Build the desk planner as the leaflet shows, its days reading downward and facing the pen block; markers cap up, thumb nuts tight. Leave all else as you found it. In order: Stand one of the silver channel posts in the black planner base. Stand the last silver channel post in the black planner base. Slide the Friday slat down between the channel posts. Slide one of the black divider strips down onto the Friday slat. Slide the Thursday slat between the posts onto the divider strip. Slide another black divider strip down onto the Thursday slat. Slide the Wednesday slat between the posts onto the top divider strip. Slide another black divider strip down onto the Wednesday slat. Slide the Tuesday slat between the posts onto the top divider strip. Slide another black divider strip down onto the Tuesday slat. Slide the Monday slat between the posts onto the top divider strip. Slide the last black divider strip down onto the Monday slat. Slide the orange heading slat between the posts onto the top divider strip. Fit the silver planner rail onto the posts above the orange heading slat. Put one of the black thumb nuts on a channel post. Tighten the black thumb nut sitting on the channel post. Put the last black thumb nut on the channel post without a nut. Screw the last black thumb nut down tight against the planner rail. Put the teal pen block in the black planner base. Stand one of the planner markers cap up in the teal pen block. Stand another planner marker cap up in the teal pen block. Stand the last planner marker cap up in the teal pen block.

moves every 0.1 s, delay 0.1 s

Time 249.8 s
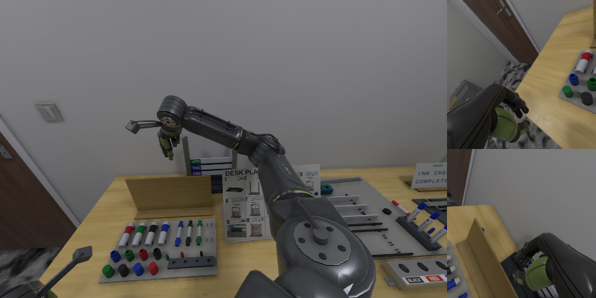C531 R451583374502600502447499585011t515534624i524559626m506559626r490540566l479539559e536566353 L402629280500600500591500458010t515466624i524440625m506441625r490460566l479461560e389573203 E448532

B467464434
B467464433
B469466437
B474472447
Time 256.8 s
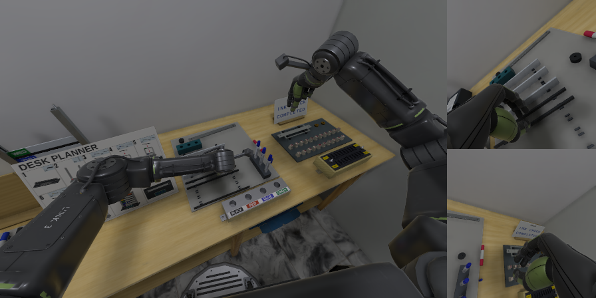C547 R561578373501600500517499599011t515534624i524559626m506559626r490540566l479539559e607560301 L493644351500600500540500408010t515466624i524440625m506441625r490460566l479461560e433580298 E490547

L498522500
L499518499500500499500
L499513498
L499506499
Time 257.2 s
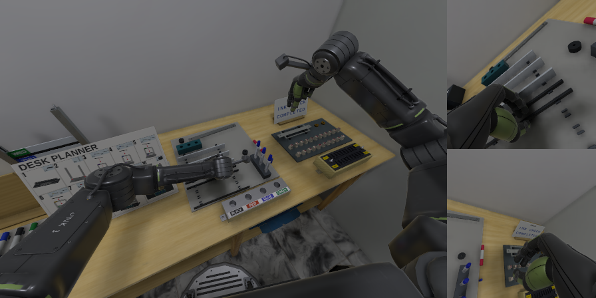C547 R561578373501600500517499599011t515534624i524559626m506559626r490540566l479539559e607560301 L492654351501600499539498408010t515466624i524440625m506441625r490460566l479461560e434585296 E490547

hold
Lm501499500
hold
Lt500496500i500505500m500504501
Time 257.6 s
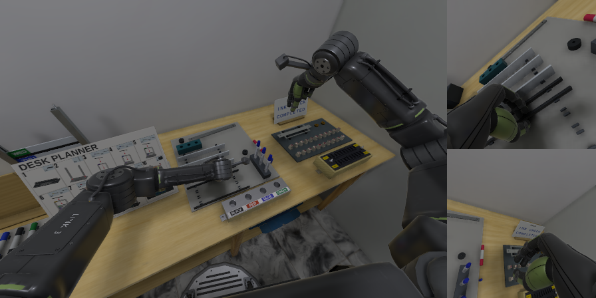C547 R561578373501600500517499599011t515534624i524559626m506559626r490540566l479539559e607560301 L492655352501600499540499408010t515466624i524440625m506441625r490460566l479461560e434586296 E490547

hold
Lt500496500i500505500m500504500
Lt500496500i500506500m500506499
Lt500499500i500502500m500502499
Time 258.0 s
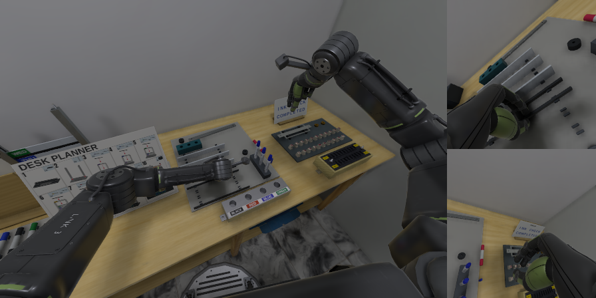C547 R561578373501600500517499599011t515534624i524559626m506559626r490540566l479539559e607560301 L492655352501600499540499408004t515463624i524444626m506444626r490460566l479461560e434586296 E490547

Lt502480491i497510495m499510494r500500499l500500499
Lt506461477i495519489m498519488r500500497l500500497
Lt509451464i494526484m497526482l501500497
Lt508454466r500500497
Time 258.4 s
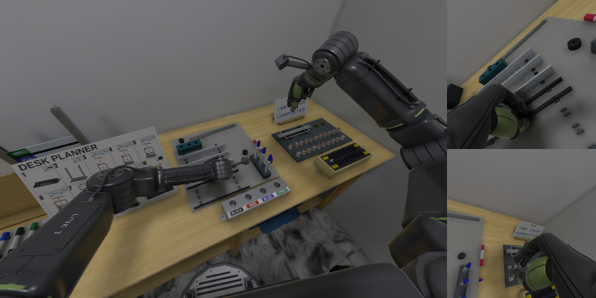C547 R561578373501600500517499599011t515534624i524559626m506559626r490540566l479539559e607560301 L492655351502600499540498408000t515460623i523446625m506446625r490460565l479461558e434586296 E490547

Li494527485r500500497l501499498
Lt508455467l500500498
Lr500500497l500500498
Lr500500497l500500498
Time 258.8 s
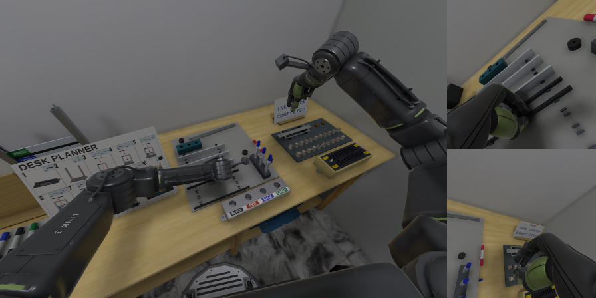C547 R561578373501600500517499599011t515534624i524559626m506559626r490540566l479539559e607560301 L492655351501600499539499408000t515458623i524446625m507446625r490460561l479460555e434586296 E490547

R498499498 L500498498
R493505498500498500500 L500493498i493527484m497527482r500499498l500499498
R486512498500496500500 L500486498e499491504
R477522498500494500500 L499476498e497486506
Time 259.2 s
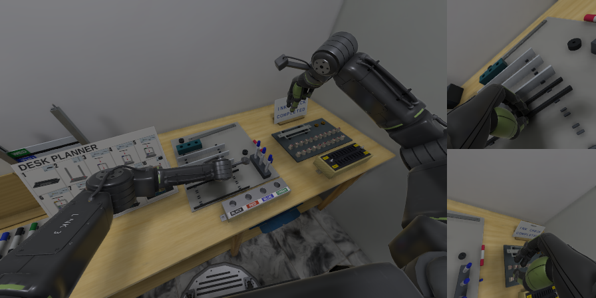C547 R560579373501600500516499599011t515534624i524559626m506559626r490540566l479539559e607561301 L492654351501600499540499408000t515458623i524445625m507445625r491460558l479460553e434585296 E490547

R469531497500492500500 L496467500r499499499l500499499e494484506
R462539497500490500500 L486461499501498501500e485481505
R457543497500488500500 L475457498502497502500e477478503
R456544497500487500500 L462457496503496503500r500499499e467479498
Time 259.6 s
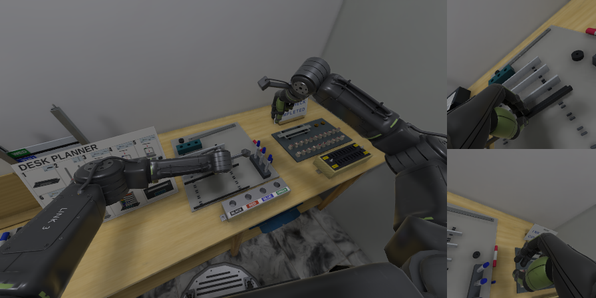C547 R547592372501600500504500600011t515534624i524559626m506559626r490540566l479539559e603567303 L490642351501600500540499409000t515458623i524446625m506446625r490459557l478459552e429578298 E490547

R456544497501488501500 L453460494503495503500e462479494
R456545497500488501500 L450462494503495503500e461478491
R457544497500488500500 L450462495504495503500e462478488
R457544497501488500500 L450462494504495504500e464478486
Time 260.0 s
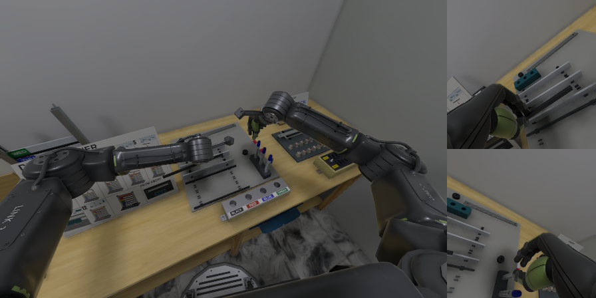C547 R528612371501600500485500599011t515534624i524559626m506559626r490540566l479539559e596576306 L472624349497600505546506412000t515458623i524446625m506446625r490458556l478459551e414569296 E490547

R458544497501488501500 L450463494503495504500e465479483
R462540497500489501500 L451462494503495504500e467478481
R467534498500491501500 L451461495503494504500
R475525498501493500500 L451463494503495504500
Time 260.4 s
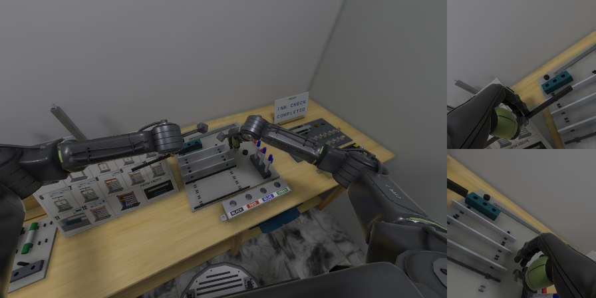C547 R511632371500600500467501595011t515534624i524559626m506559626r490540566l479539559e585586308 L450608348491599510552514416000t515458623i524446625m506446625r490458556l478459551e398559288 E490547

R483516498501495500500 L450463494504495503500
R492507499 L449464494504494503500
L448467494504494504500e476484471
L447471494504495505500e476487468
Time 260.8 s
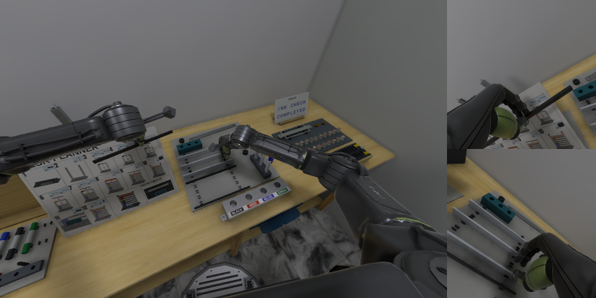C547 R503640370501600500460500592011t515534624i524559626m506559626r490540566l479539559e579589309 L428592346485598515558521422000t515458623i524446625m506446625r490458556l478459551e385552276 E490547

L446474494504495504500t508456468m497527481r500499499e478492467
L443479494504494504500e481496467
R500499499 L441483494505493504500e482498465
L441489493505493505500e485502467
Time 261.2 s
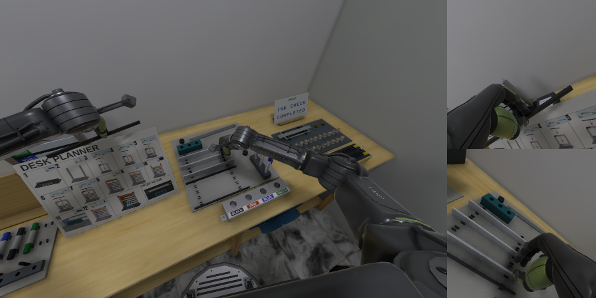C547 R503641371500600501460500592011t515534624i524559626m506559626r490540566l479539559e579590309 L403581344478596519563529428000t515458623i524446625m507446625r490457556l478459551e375548261 E490547

L441491493505494505500e488502469
L440496493505494505500
L441498493505494505500
L440499493505494505500
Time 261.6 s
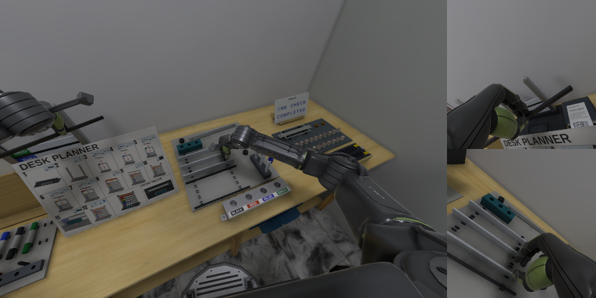C547 R503640371500600500460500592011t515534624i524559626m506559626r490540566l479539559e579590309 L376578341469592523567538437000t515458623i524446625m507446625r490457556l478459551e369549247 E490547

L440499494505493504500
L441499493505493504500
L442498493505494505500
L447498494505495505500
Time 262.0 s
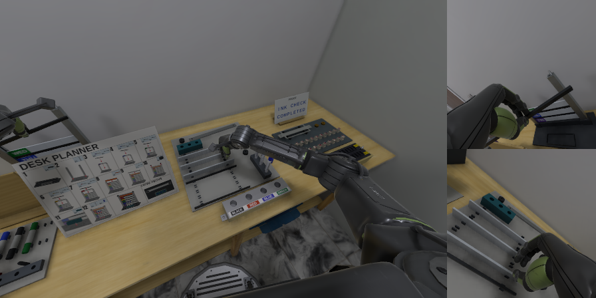C547 R503640371500600500460500592011t515534624i524559626m506559626r490540566l479539559e579590309 L349578339461589526571546447000t515458623i524446625m507446625r490457556l478459551e367551237 E490547

Re500500500 L454499495504495504500e500499496
L466499496503496503500
L478497497503497502500
L490498498
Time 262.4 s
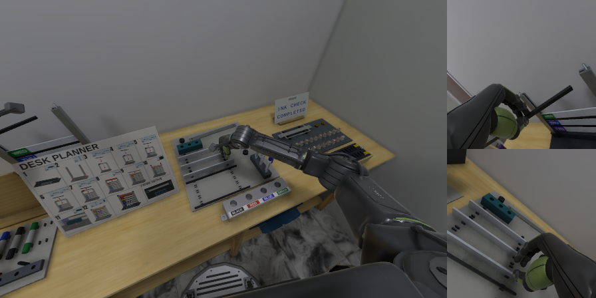C547 R503640371500600500460500592011t515534624i524559626m506559626r490540566l479539559e579590309 L328578337455585528572553455000t515458623i524446625m507446625r490457556l478459551e367551234 E490547

hold
hold
hold
hold
hold
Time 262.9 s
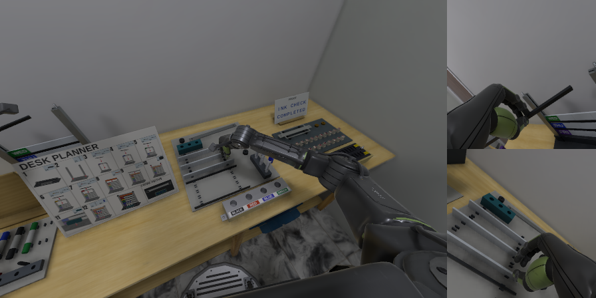C547 R503640371500600500460500592011t515534624i524559626m506559626r490540566l479539559e579589309 L325577337454584528572554456000t515458623i524446625m507446625r490457556l478459551e367551234 E490547

R502499499 L504498500
R503500500
Lt508456469i493528483
R502499499 L502498499
hold
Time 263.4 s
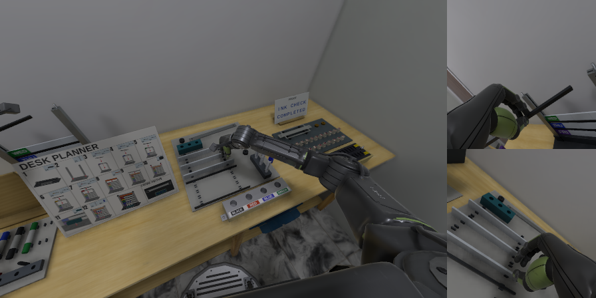C547 R504640371500600500460500592011t515534624i524559626m506559626r490540566l479539559e580590309 L325577337454584528572554456000t515459623i524446625m507446625r490457556l478459551e367551234 E490547

hold
R501508499499500500500
R501518500499500499500
R501523500
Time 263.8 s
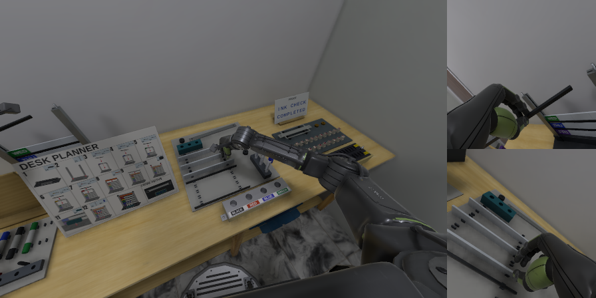C547 R504643371501600499460501592011t515534624i524559626m506559626r490540566l479539559e579590309 L326577337454584529572554456000t515459623i524446625m507446625r490457556l478459551e367551234 E490547

R501523500
R502519499
R501513498500500500500
R501506499
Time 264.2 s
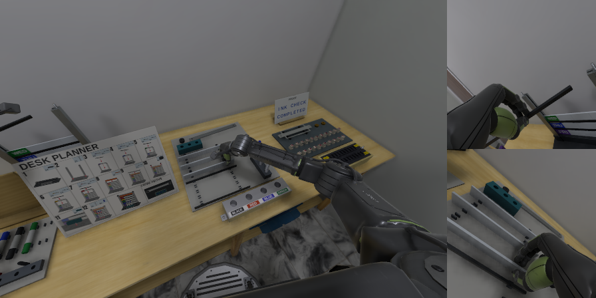C547 R504652371501600499460501592011t515534624i524559626m506559626r490540566l479539559e577594307 L326577337454584528572554456000t515459623i524446625m507446625r490457556l478459551e367551234 E490547

hold
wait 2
Rt500504501i500494500m500495500
hold
Rt500505500i500493500m500494500
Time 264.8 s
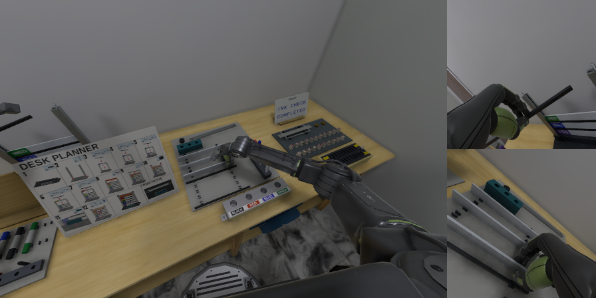C547 R504653371502600499460501592009t515535624i524558626m506558626r490540566l479539559e577595307 L326577337454584528572554456000t515459623i524446625m507446625r490457556l478459551e367551234 E490547

Rt500507499m500494499
Rt501513495i498493497m500495497
Rt504533484i495484492m499486491r500500498l500500498
Rt508548467i493475485m498478484r500500497l501500497
